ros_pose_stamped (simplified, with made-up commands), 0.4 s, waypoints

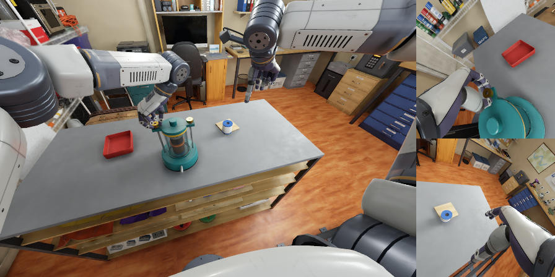R 534 -300 333, 0 0 -100, 65 -76 0, 96, tips 15 -12 123, 24 105 124, 6 106 125, -10 40 66, -21 39 60. L 587 66 227, 1 0 -100, 12 -99 0, 17, tips 14 -31 124, 24 -64 125, 6 -62 125, -10 -43 56, -22 -42 51. Base. Camera 127 -21 568, 68 -18 -71, -26 -97 0
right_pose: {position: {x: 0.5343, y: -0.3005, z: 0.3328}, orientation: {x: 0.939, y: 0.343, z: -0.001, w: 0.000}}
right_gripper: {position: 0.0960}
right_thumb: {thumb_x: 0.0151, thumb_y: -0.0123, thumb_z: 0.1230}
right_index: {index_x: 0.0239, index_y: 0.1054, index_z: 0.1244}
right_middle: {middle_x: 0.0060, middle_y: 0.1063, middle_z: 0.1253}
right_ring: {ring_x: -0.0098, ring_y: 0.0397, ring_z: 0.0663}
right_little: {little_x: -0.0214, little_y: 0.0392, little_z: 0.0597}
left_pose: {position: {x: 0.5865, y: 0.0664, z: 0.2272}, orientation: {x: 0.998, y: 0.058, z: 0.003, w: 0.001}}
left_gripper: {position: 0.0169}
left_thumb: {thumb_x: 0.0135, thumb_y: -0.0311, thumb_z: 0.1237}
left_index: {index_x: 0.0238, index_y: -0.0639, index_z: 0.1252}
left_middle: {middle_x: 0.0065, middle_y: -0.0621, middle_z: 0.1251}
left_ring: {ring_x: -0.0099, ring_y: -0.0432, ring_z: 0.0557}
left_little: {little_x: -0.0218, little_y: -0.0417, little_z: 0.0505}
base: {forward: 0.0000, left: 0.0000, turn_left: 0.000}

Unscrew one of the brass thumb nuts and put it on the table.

right_pose: {position: {x: 0.5352, y: -0.3003, z: 0.3324}, orientation: {x: 0.939, y: 0.344, z: -0.002, w: 0.000}}
right_thumb: {thumb_x: 0.0149, thumb_y: -0.0120, thumb_z: 0.1231}
right_index: {index_x: 0.0226, index_y: 0.1057, index_z: 0.1242}
right_middle: {middle_x: 0.0061, middle_y: 0.1063, middle_z: 0.1253}
right_ring: {ring_x: -0.0099, ring_y: 0.0400, ring_z: 0.0670}
right_little: {little_x: -0.0210, little_y: 0.0394, little_z: 0.0600}
left_pose: {position: {x: 0.5888, y: 0.0657, z: 0.2289}, orientation: {x: 0.957, y: 0.290, z: 0.001, w: 0.000}}
left_gripper: {position: 0.0027}
left_thumb: {thumb_x: 0.0216, thumb_y: -0.0560, thumb_z: 0.1137}
left_index: {index_x: 0.0217, index_y: -0.0507, index_z: 0.1202}
left_middle: {middle_x: 0.0055, middle_y: -0.0496, middle_z: 0.1192}
left_ring: {ring_x: -0.0100, ring_y: -0.0435, ring_z: 0.0555}
left_little: {little_x: -0.0210, little_y: -0.0409, little_z: 0.0512}
